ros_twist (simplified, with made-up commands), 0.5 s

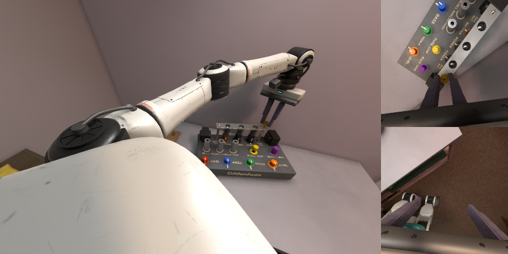R 330 -260 1092, 0 0 -100, 0 -100 0, 128. L 630 314 984, 0 0 -100, -21 98 0, 23. Base. Head 62 40. Camera 110 75 1337, 36 68 -64, 88 -47 0

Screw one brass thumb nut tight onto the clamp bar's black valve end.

right_twist: {linear: {x: 0.000, y: 0.000, z: 0.000}, angular: {x: 0.00, y: 0.00, z: 0.00}}
right_gripper: {position: 0.128}
left_twist: {linear: {x: -0.001, y: 0.001, z: -0.025}, angular: {x: 0.00, y: 0.00, z: 0.00}}
left_gripper: {position: 0.000}
cmd_vel: {linear: {x: 0.000, y: 0.000}, angular: {z: 0.000}}
head: {pan: 0.00, tilt: 0.00}
